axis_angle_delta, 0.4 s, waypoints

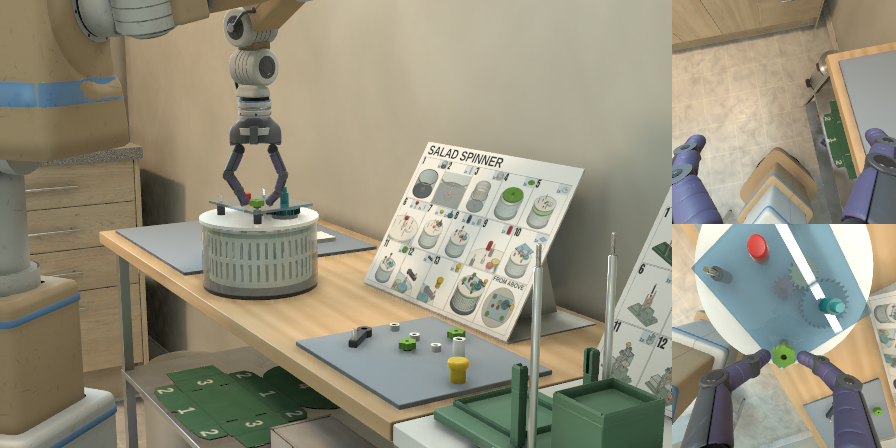R 364 -283 184, 0 0 -100, 38 -93 0, 30, tips 0 -24 146, 0 23 147. L 419 272 251, 34 31 -89, 67 -74 0, 126, tips 0 95 133, 0 -94 134. Base. Camera -1197 -1069 500, 91 37 -21, 37 -93 -1

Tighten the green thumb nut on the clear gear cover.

right position: -0.1 -0.1 -0.1; rotation: 0.00 0.00 -1.00 18.5; gripper: 1.8; thumb: 0.0 0.6 0.0; index: 0.0 -0.6 0.0
left position: 0.0 0.0 0.0; index: 0.0 -0.1 -0.1
base: 0.0 0.0 0.0
